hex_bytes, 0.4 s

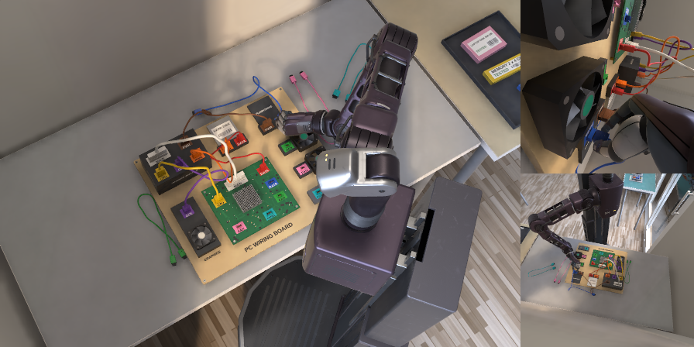R 114 1538 838, -45 52 73, -86 -1 -52, 5, tips 13 27 105, 13 52 105, 6 38 54, -8 36 48, -19 34 44. Base. Camera 1583, 3 92 40, 100 -3 0

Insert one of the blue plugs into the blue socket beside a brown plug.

79F8017CA80C8F87F1CE77FE77780D7FF87E80D8008008188027FE8267FD801818800800800
